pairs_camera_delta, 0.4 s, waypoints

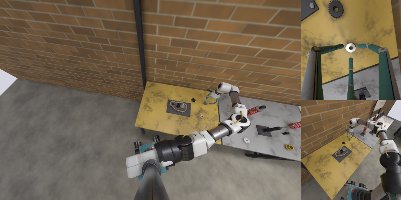R 637 19 1125, 1 44 90, 93 -34 16, 55, tips 0 -34 199, 29 17 199, -30 17 199. Base. Camera 1071, -1 -45 -90

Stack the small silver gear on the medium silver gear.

position x=+1 y=+11 z=+22 rotation rx=+0.2 ry=+0.0 rz=-0.2 grip=+1 thumb thumb_x=+0 thumb_y=+1 thumb_z=+0 index index_x=-1 index_y=+0 index_z=+0 middle middle_x=+1 middle_y=+0 middle_z=+0 | base forward=+0 left=+0 turn_left=+0.0
